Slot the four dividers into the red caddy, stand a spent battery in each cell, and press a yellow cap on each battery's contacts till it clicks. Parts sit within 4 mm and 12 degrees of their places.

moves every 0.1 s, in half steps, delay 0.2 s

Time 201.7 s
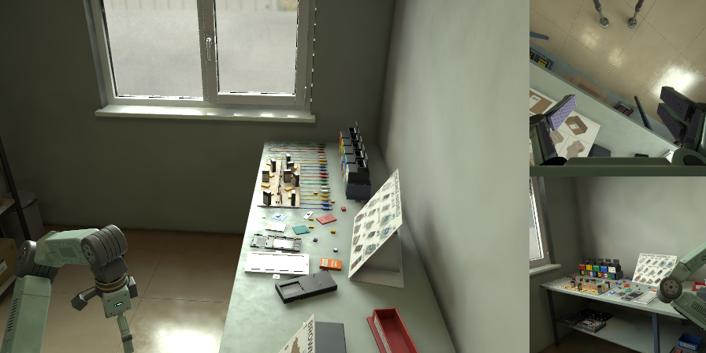C527 R419695428500600500450500586120e354678472

hold
R500496500
R500484500e500484500
R500470500e500468500
R500458500e500458500
R500450500e502456499
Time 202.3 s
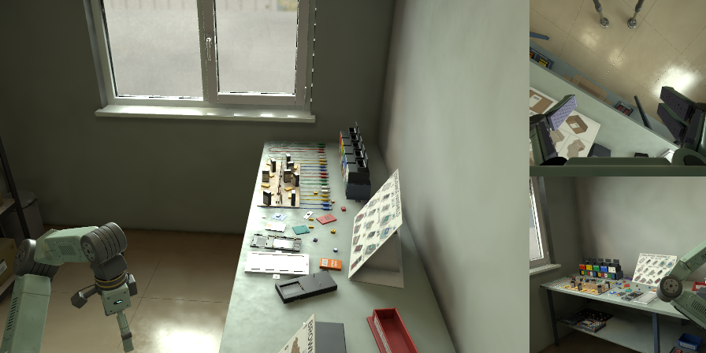C527 R419692428500600500450500586120e354675471

R500448500e504454499
R500452500e502456499
R500458500e500456500
R500460500e500456500
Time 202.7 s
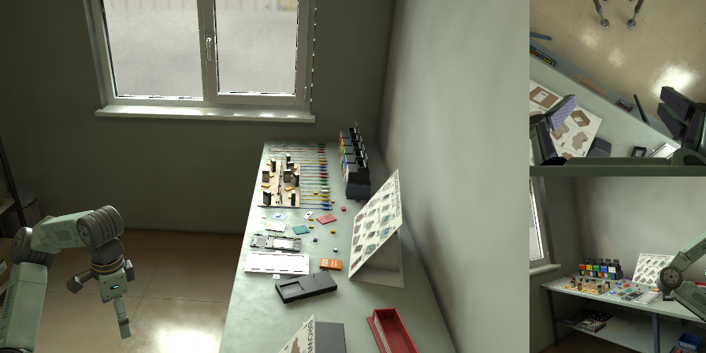C527 R419681428500600500450500586120e354665471

R500458500e498456501
R500456500e500456500
R500458500e500458500
R500460500e500458500
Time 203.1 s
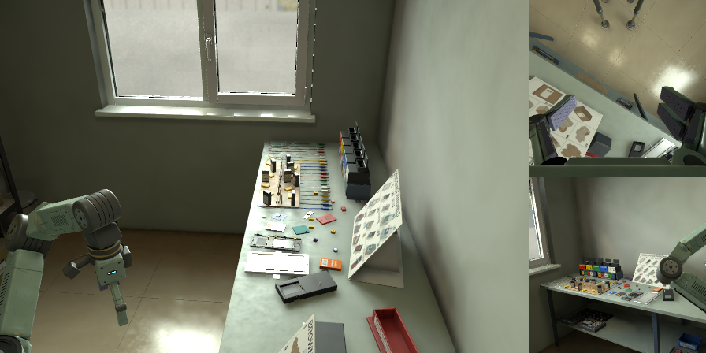C527 R419672428500600500450500586120e354656471

R500470500e497462503
R500486500e497478503
R500496500
hold
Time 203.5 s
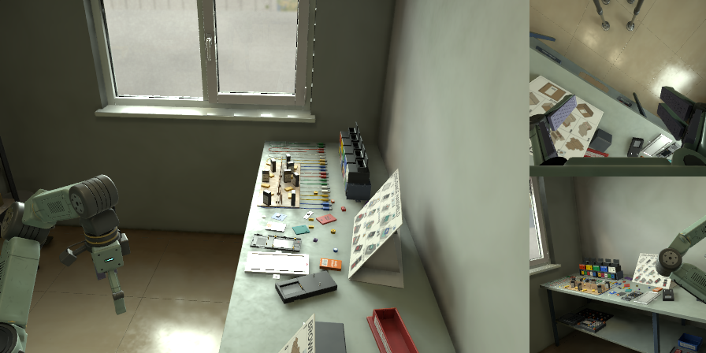C527 R419665428500600500450500586120e354648472

hold
hold
hold
B501501500
B502502499
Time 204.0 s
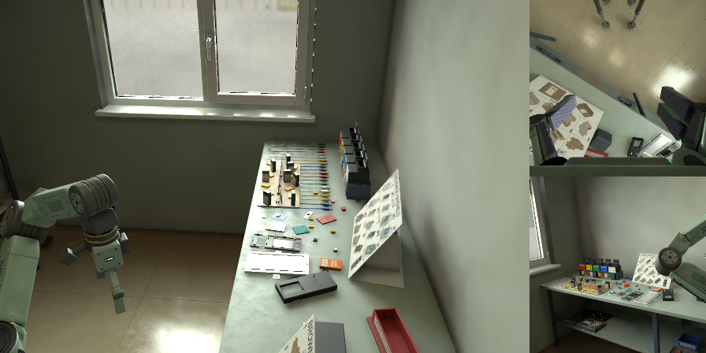C527 R419665428500600500450500586120e354648472

B503505498
B505507497
B507510496
B509512495
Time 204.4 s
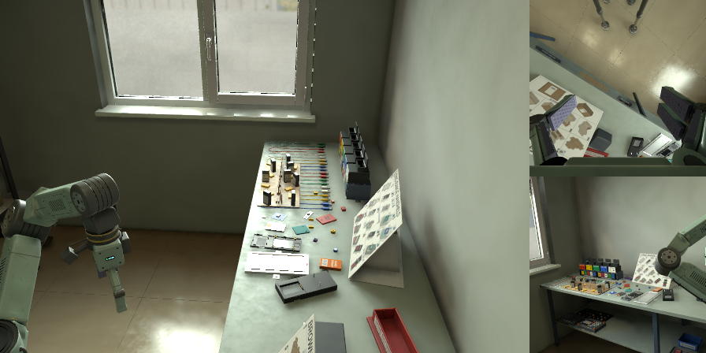C527 R420665429500600500450500587120e354648474

B511514494
B512516493
B514518492
B516521491
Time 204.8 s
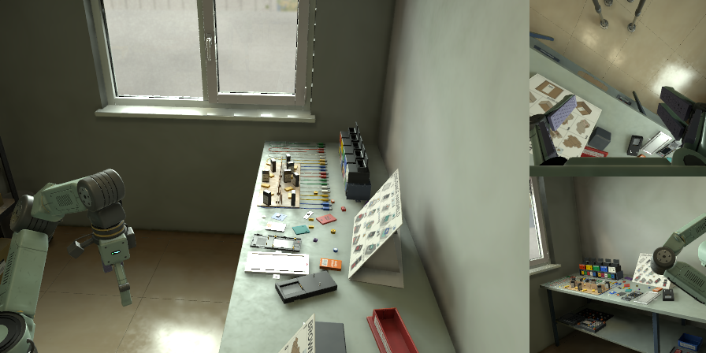C527 R422665435500600500452500588120e357648480

B517523490
B518525490
B520526489
B522528488
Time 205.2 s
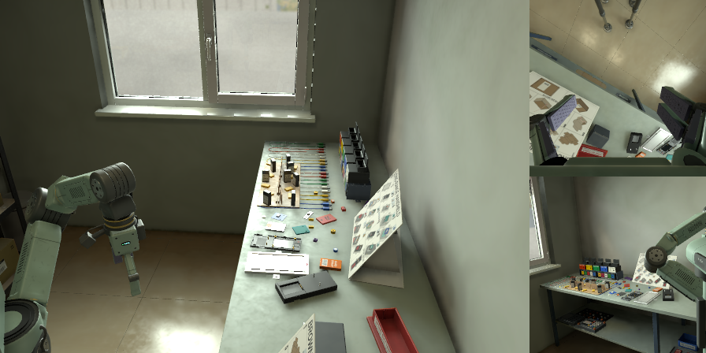C527 R425665445500600500454500589120e362648491

B523530487
B524532487
B526534485
B526535485
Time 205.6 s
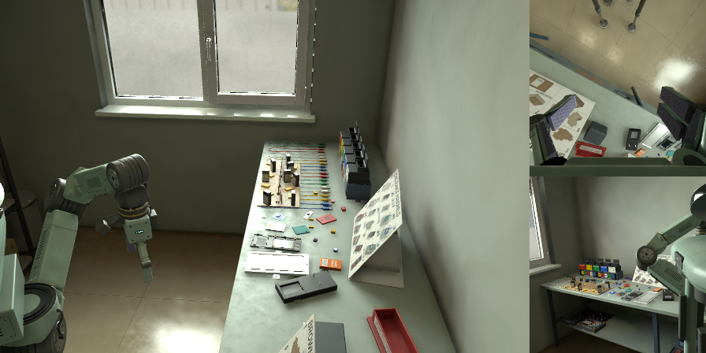C527 R430665455500600500458500591120e369648505

B527536485
B529538484
B530539483
B531541483
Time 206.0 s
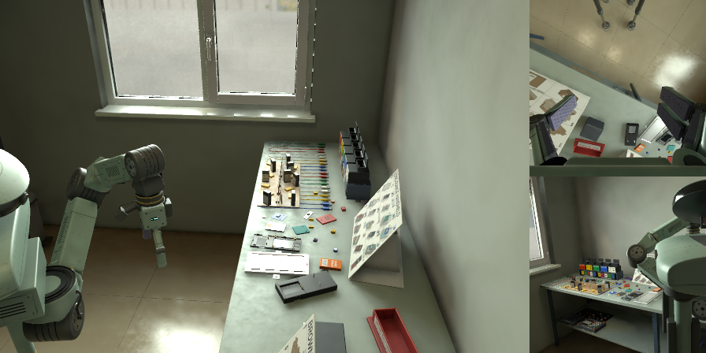C527 R436665469500600500462500592120e378648521

B531541483
B533542482
B534543481
B534545481
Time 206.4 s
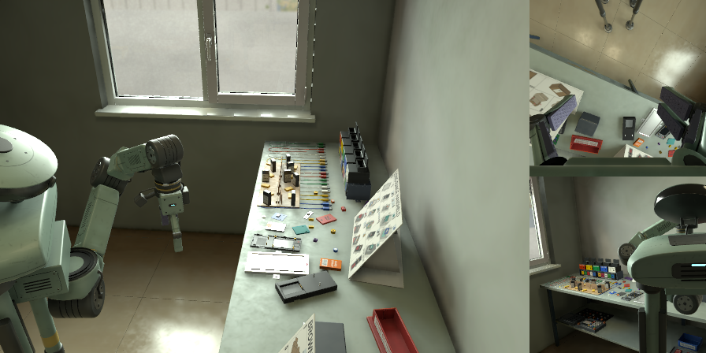C527 R445665485500600500467500594120e389648540

B533544481
B534544481
B535545481
B535546481
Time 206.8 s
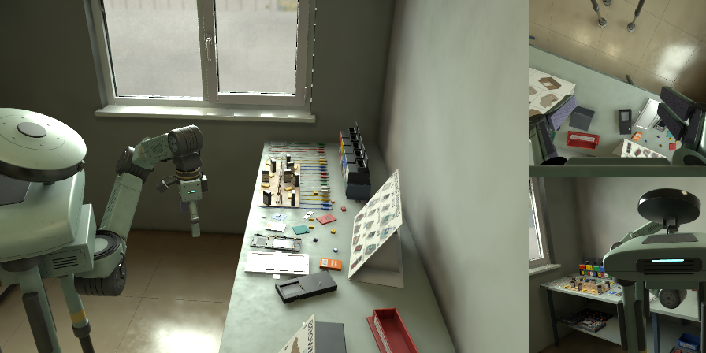C527 R455665501500600500472500596120e402648559

B535546481
B535546480
B536546480
B536546480
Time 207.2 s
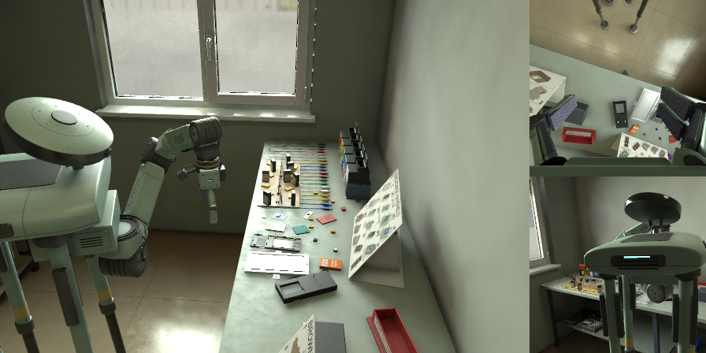C527 R466665517500600500478500598120e416648579

B535546480
B535546480
B534545481
B534544482
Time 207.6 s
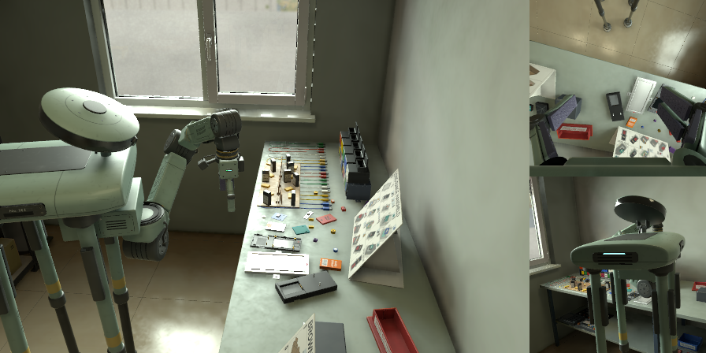C527 R479665535500600500485500599120e432648597

B533544482
B533543482
B532541482
B531540482
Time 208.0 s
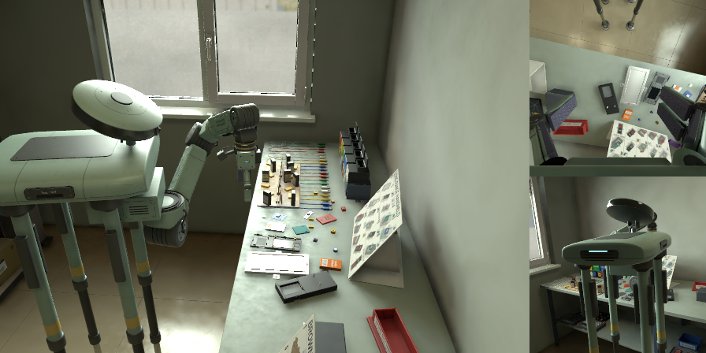C527 R490665547500600500489500599120e448648614

B530540483
B530540483
B529538484
B527535485
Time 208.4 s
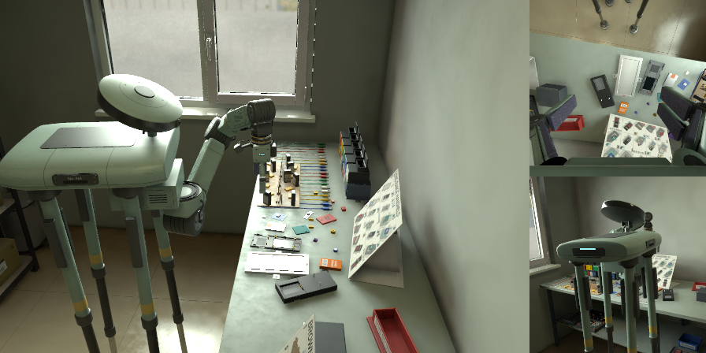C527 R502665559500600500494500600120e464648628

B525533486
B525533486
B524532487
B522529488
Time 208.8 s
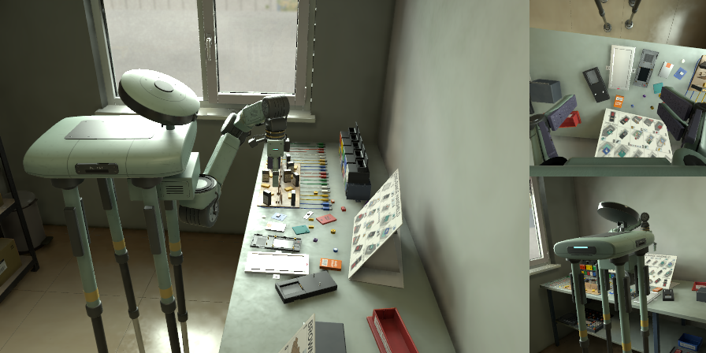C527 R513665569500600500499500600120e478648640

B521527488
B520526489
B518524490
B516521491
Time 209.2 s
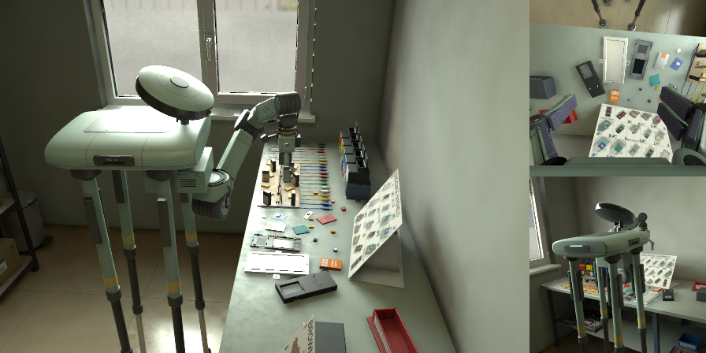C527 R522665577500600500502500600120e489648649

B514519492
B513517493
B511515493
B510513494
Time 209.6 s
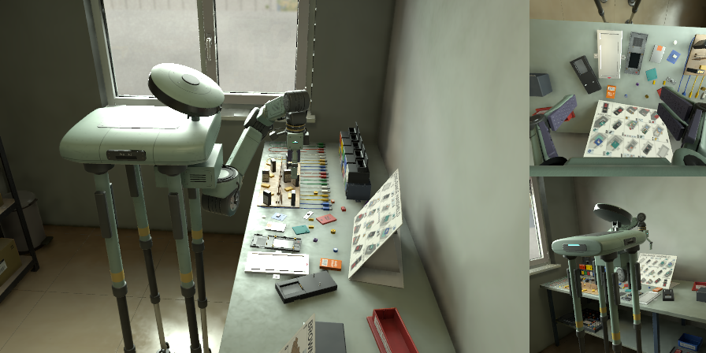C527 R529665582500600500505500600120e498648655

B508511495
B506508497
B504506498
B503504499
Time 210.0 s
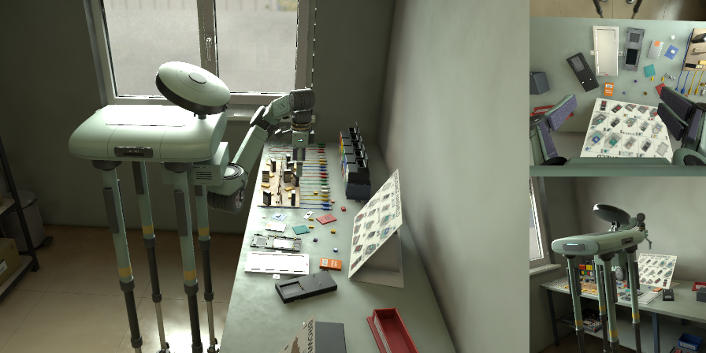C527 R532665585500600500506500600120e502648658

hold
hold
hold
R507506486500496500460
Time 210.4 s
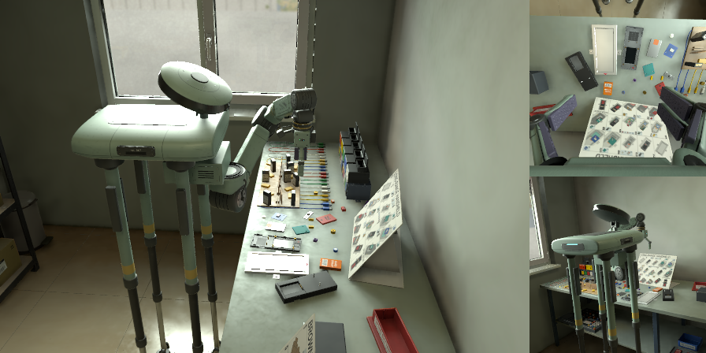C527 R533665586500600500507500600120e503648659

R520516469500490500460
R536528443500480500460
R545536424500468500460e555486455
R554542408500458500461e586502440
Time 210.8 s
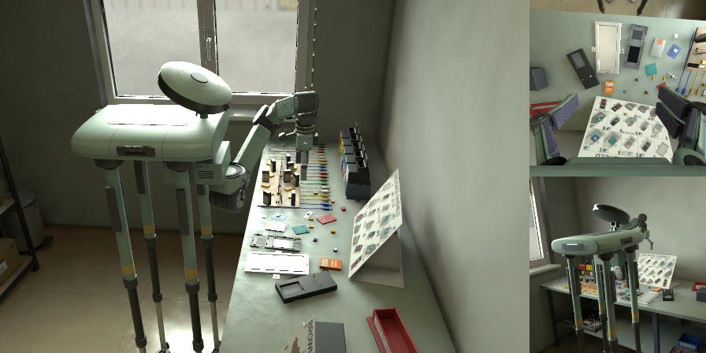C527 R537669579500600500499500600108e506646655

R560546401499452498500e601520430
R559548399499446498500e597526425
R558548397497442499500e591528419
R560550397497438499500e577522416
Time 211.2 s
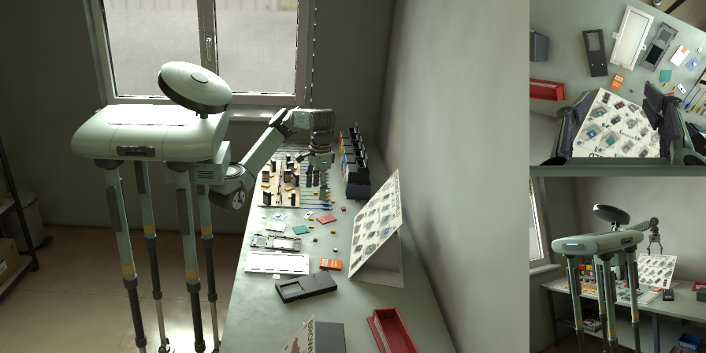C527 R549678559499600501465499594072e526648640

R560550397499436498500e564520412
R559546399499436498500e562530411
R559548399499436498500e554528408
R560548401499438498500e538514410
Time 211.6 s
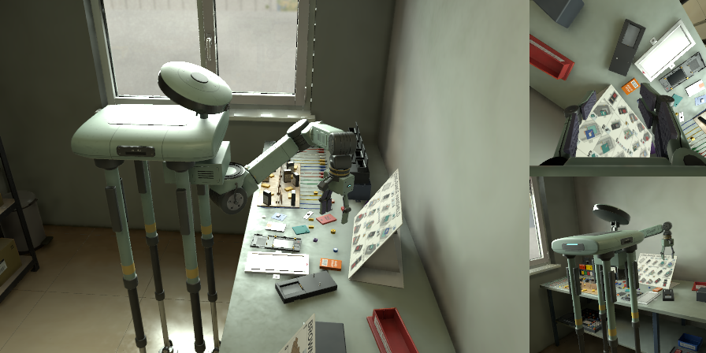C527 R562688537499600501427499568069e541653621

R559548399499438496500
R560548397499438496500
R561548399497442497500
R558546402497450499500
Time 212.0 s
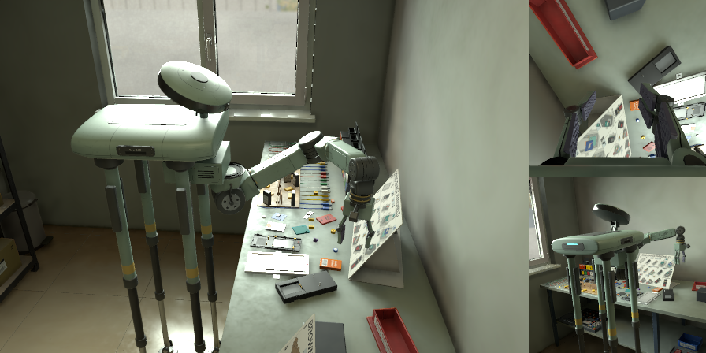C527 R575699516499600501404499528069e548655599

R554544408499458498500
R546540422499466498500
R536530439499476496500
R525518460497486497500
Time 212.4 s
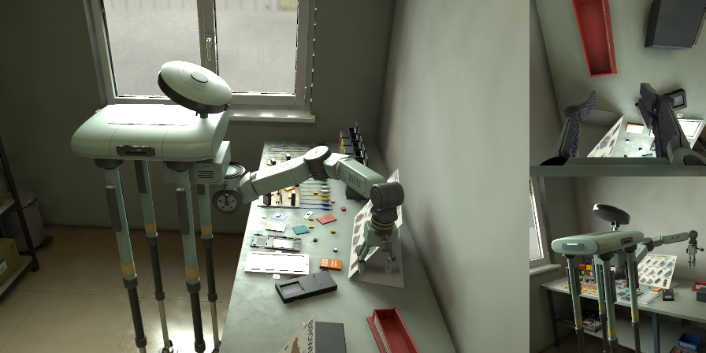C527 R586708497499600501400499496069e550661577

R516512474497492499500
R508506488499496498500
hold
R500500500
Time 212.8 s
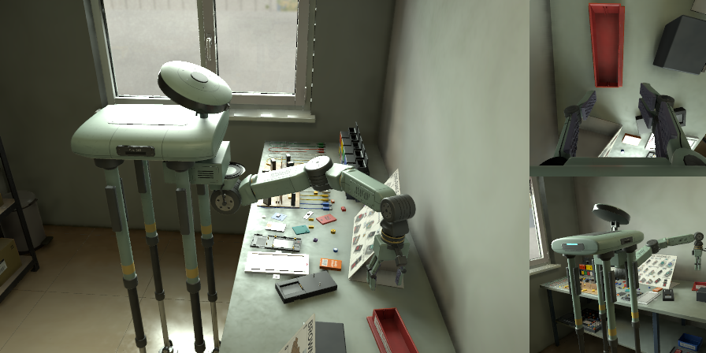C527 R590711490500600500401500489069e550664570

hold
hold
R507516486500500500522
R516534470
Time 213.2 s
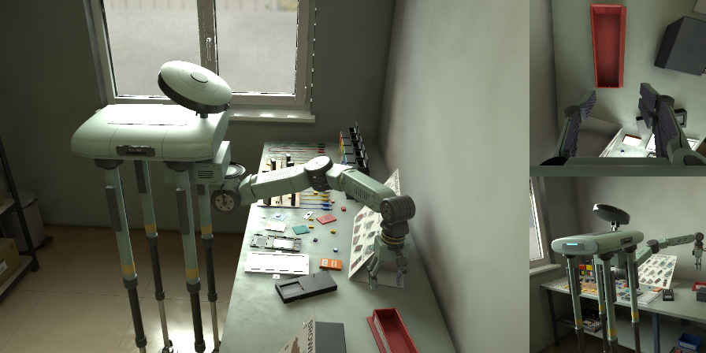C527 R590711490500600500401500489069e550664570

R528560450
R535574441500502500500
R531580447
R522574459
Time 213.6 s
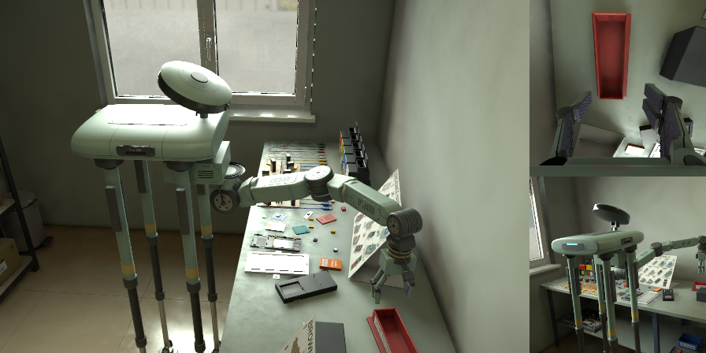C527 R595722481499600500401499490090e548672557

R514556475
R508536488
hold
hold
